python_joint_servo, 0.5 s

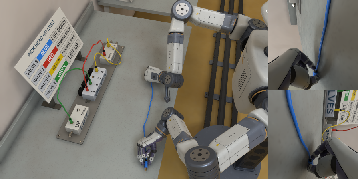R joints 99 11 -126 107 53 -104 83, 513 -152 12, 0 -77 -64, 100 0 1, 3, tips 15 35 125, 16 61 126, 6 44 74, -10 40 66, -22 39 59. L joints 97 45 -126 120 34 -102 72, 495 340 12, -8 76 -64, -99 -10 0, 5, tips 15 -34 125, 15 -63 127, 6 -44 74, -10 -40 66, -22 -39 60. Torso joints 589. Base. Camera 480 794 1099, 8 -61 -79, -99 -13 -1
right.servo_j([1.731, 0.196, -2.194, 1.873, 0.931, -1.814, 1.452])
right.gripper.move(0.003)
right.move_thumb(0.015, 0.035, 0.125)
right.move_index(0.016, 0.061, 0.126)
right.move_middle(0.006, 0.044, 0.074)
right.move_ring(-0.010, 0.040, 0.066)
right.move_little(-0.022, 0.039, 0.059)
left.servo_j([1.690, 0.794, -2.197, 2.095, 0.585, -1.781, 1.253])
left.gripper.move(0.005)
left.move_thumb(0.015, -0.034, 0.125)
left.move_index(0.015, -0.063, 0.127)
left.move_middle(0.006, -0.044, 0.074)
left.move_ring(-0.010, -0.040, 0.066)
left.move_little(-0.022, -0.039, 0.060)
torso.move(0.589)
base.move(0.000, 0.000, 0.000)

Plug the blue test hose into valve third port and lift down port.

right.servo_j([1.730, 0.195, -2.194, 1.871, 0.931, -1.813, 1.452])
right.gripper.move(0.000)
right.move_thumb(0.016, 0.045, 0.122)
right.move_index(0.016, 0.051, 0.123)
right.move_middle(0.006, 0.044, 0.071)
right.move_ring(-0.010, 0.040, 0.063)
right.move_little(-0.021, 0.040, 0.057)
left.servo_j([1.688, 0.795, -2.199, 2.094, 0.587, -1.777, 1.251])
left.gripper.move(0.000)
left.move_thumb(0.017, -0.050, 0.119)
left.move_index(0.019, -0.042, 0.120)
left.move_middle(0.006, -0.044, 0.071)
left.move_ring(-0.010, -0.040, 0.063)
left.move_little(-0.021, -0.039, 0.057)
